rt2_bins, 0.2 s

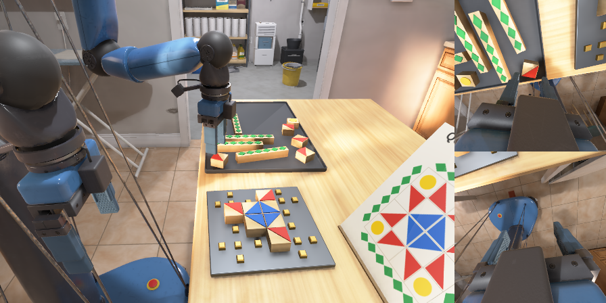R 171 -228 108, 10 0 -99, 0 -100 0, 94. L 333 98 65, 0 0 -100, -36 -93 1, 45. Base. Camera 348 -501 406, 2 85 -52, 100 -2 1

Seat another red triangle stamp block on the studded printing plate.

0 128 128 128 128 128 128 0 128 129 127 128 128 128 133 128 128 128
